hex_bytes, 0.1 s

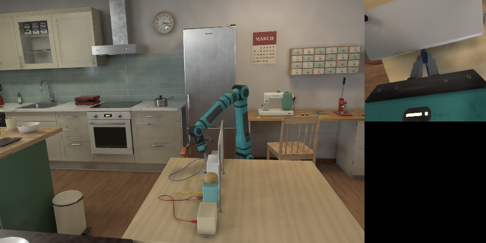R 154 728 1921, 35 93 -7, -19 -1 -98, 14. Base. Camera 776, -1 22 97, 100 4 0

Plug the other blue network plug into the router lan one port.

8237FD809800800800EDC800800800
